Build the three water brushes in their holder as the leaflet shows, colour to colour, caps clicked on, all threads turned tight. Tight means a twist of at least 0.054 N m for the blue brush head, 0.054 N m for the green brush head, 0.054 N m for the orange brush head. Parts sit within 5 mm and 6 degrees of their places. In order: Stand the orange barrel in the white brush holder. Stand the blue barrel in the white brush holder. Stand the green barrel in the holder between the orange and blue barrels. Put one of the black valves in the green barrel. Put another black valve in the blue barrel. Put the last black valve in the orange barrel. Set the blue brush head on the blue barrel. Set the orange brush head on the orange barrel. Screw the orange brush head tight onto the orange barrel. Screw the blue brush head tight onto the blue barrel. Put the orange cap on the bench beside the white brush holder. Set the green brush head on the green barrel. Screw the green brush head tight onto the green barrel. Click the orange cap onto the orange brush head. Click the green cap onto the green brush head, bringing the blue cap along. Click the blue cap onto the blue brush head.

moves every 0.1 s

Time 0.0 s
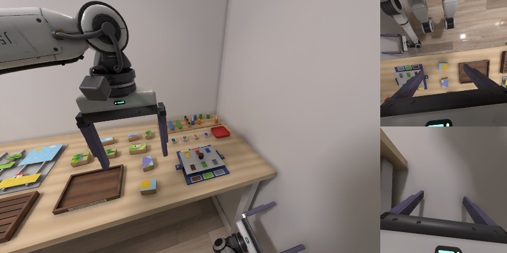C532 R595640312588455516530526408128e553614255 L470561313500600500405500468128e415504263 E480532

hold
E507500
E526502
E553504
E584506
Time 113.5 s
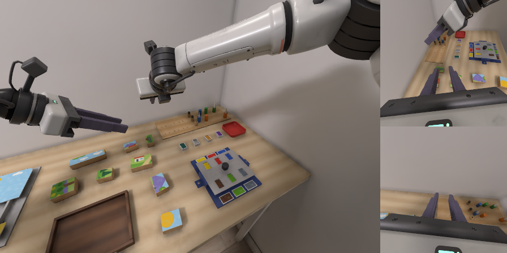C538 R472559372471564571593501537033e558494301 L452562334555564553569500428034e374516232 E488538

B500500454
L499500500 B500500458
B500500463
B500500467
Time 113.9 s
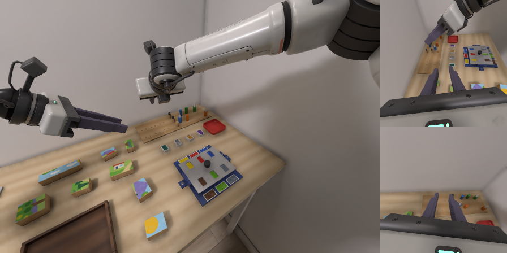C538 R472559372471564571593500537033e558494301 L452562334555564553569500428034e374516233 E488538

B500500472
R499500499 B500500478
L499500499 B500500483
L499500499500499500500 B500500488
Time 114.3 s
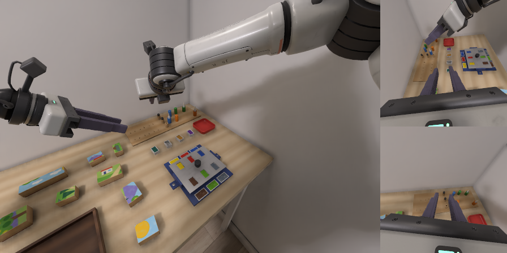C538 R472559372471564571593500537033e558494301 L451562334555564553570500428034e374516234 E488538

R499500500 B500500493
hold
L499500500
hold
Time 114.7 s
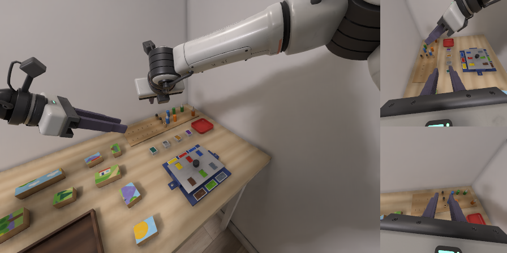C538 R472559372471564571593500537033e559494300 L451562334555564554570500429034e374516234 E488538

hold
hold
R503497501 L501501506500500500490
R508494502 L503502514
R518496505 L506507526
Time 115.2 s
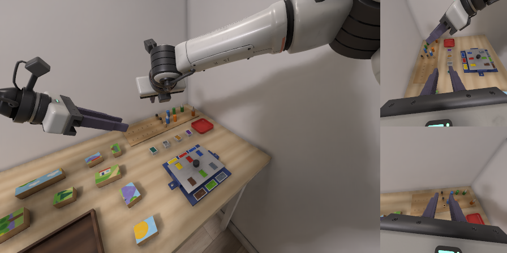C538 R473558373472564571593500537033e560494300 L452563337555564554570500429034e376515237 E488538

R524500506 L507512536
R520504506 L508516543
R511506503 L508518544
R505505501 L507519544
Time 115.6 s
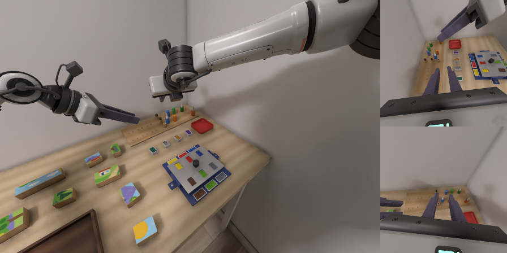C538 R481559375471564571593500537033e567494300 L455568352555564553570500428024e383518253 E488538

L508519544
L509520544
L508520543
L508519538
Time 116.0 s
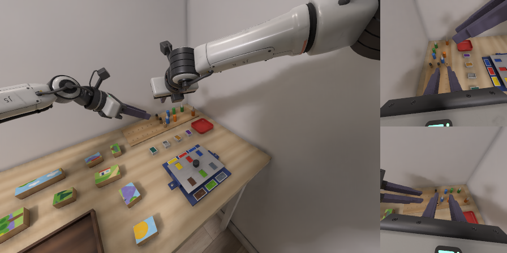C538 R482560375471564571593500537033e568494301 L459577371555564553570499428024e394526268 E488538

L508517531
L508513522
L507510513
L504505506
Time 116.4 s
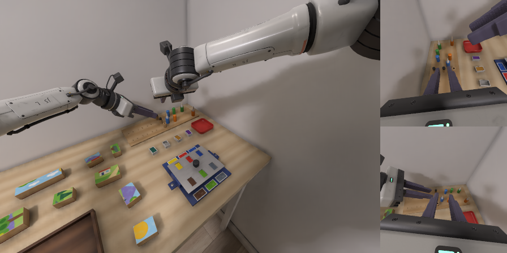C538 R481560375472564571593500537033e568494301 L463584383555564553570499428024e404532276 E488538

L501502501
hold
L500500500500499500500
hold
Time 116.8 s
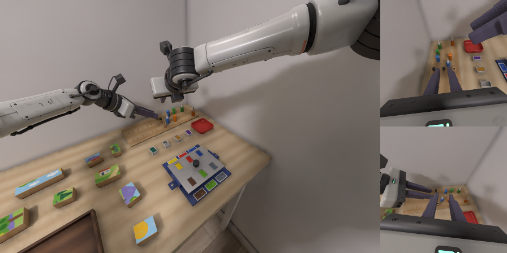C538 R481560375471564571593500537033e568494301 L463584384555564554570500429024e404533276 E488538

hold
L503503503
L506508507
L510512510
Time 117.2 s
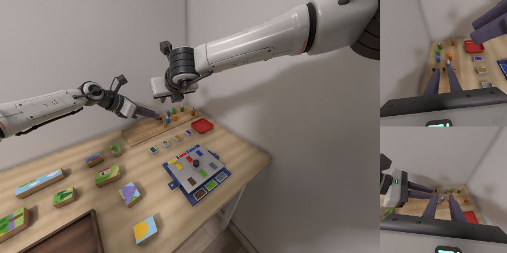C538 R481560375471564571593500537033e568494301 L465586385555564554570500429024e406534277 E488538

L511513510
L509511509
L507509507500500500476
L504505505
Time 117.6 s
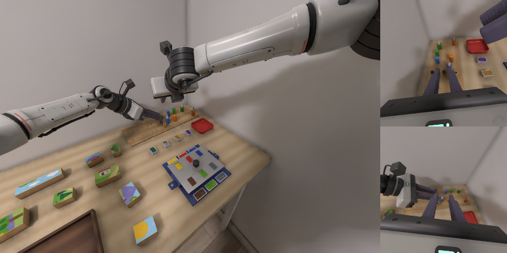C538 R481560375472564571593500537033e568494301 L468590389555564554570500429024e413538281 E488538

L502502503
hold
hold
hold
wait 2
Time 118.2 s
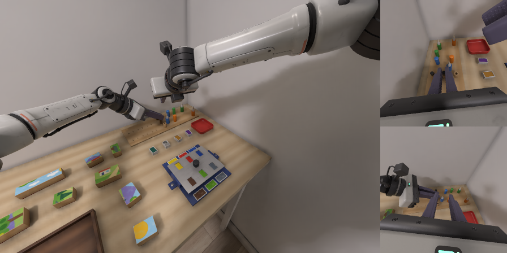C538 R481560375471564571593500537033e568494301 L469591390555564554570500429011e414538281 E488538

L500496500
L500489500
L500482500
L499479498
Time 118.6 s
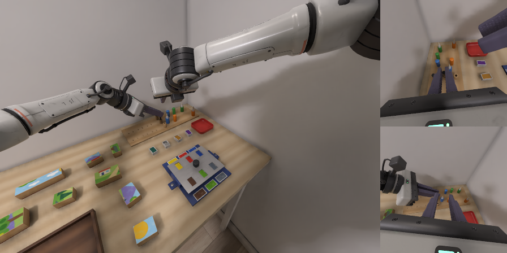C538 R481560375471564571593500537033e568494301 L469586389554564554570500429011e413536281 E488538

L496479488e484480491
L492478477
L489476467
R499500500500500500491 L488475461500501500500
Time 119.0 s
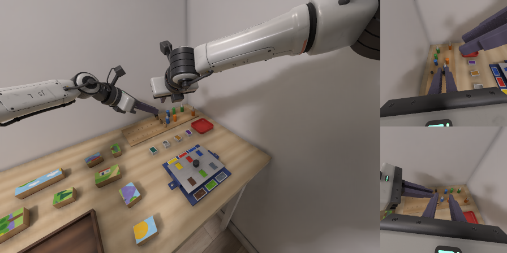C538 R481560375471564571593500537033e568494301 L465576378554564554571500429011e403526274 E488538

R496503503 L487476458
R491508506 L486477457
R484518511 L486477458
R479528516e473518509 L487477458
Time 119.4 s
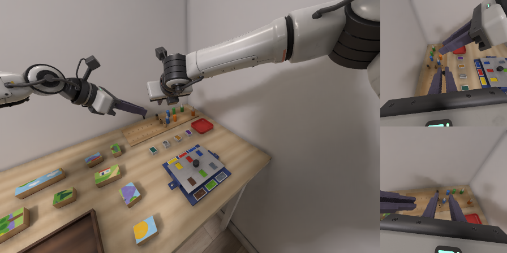C538 R476565378472564571593500537033e563497303 L459565360554564555571501429011e388517259 E488538

R477534518 L486478458
R476535518500499500500 L486479457e479488461
R479532517 L487480458
R483527516501499500500 L488482462
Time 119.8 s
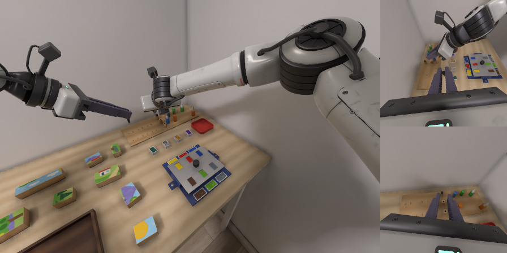C538 R467580386471565571593500538024e550509307 L453557342554564554570500429011e379512242 E488538

R489519514 L490488471
R494512511 L494494482
R497506507 L497499492
L499500498
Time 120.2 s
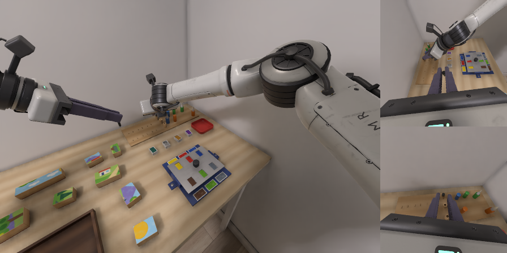C538 R464585390471564571593500538024e545515308 L451554335555564554570500429011e375513234 E488538

hold
hold
R499503504 L500500500
R497507509
R495512512
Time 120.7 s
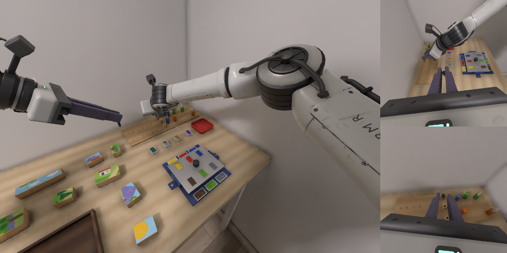C538 R464586392471564571593500538024e544518308 L451554335555564554570500429011e375513234 E488538

R494513514
R495511512
R496508509500500500476
R497505506
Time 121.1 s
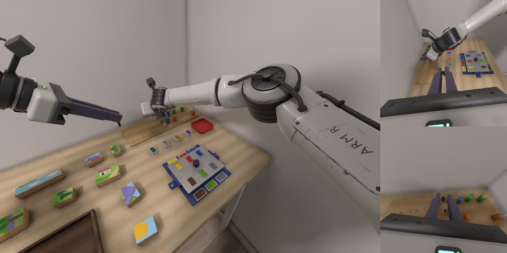C538 R461591397471564571593500538024e540524308 L451554335555564554570500429011e375513234 E488538

R499503503
hold
hold
hold
hold
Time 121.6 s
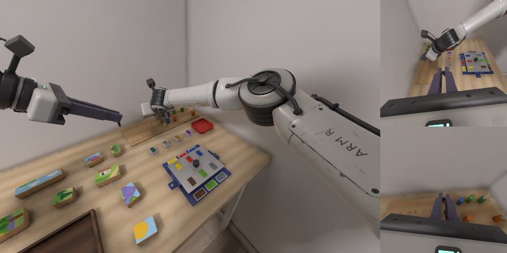C538 R461591398471564571593500538010e539526308 L451554335555564554570500429011e375513234 E488538

R500495500
R500489500
R500482500
R501479499
